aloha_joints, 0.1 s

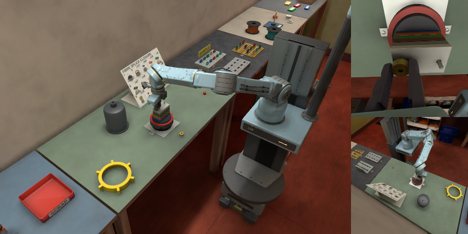R joints 18 64 -69 75 30 94 147, 461 -464 151, 0 0 -100, -98 -18 0, 24. Torso joints 518. Camera 1303 265 1040, -61 -45 -66, -60 80 0
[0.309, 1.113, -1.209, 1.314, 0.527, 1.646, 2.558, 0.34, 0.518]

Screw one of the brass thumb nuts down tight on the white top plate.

[0.307, 1.112, -1.210, 1.317, 0.528, 1.645, 2.558, 0.49, 0.518]
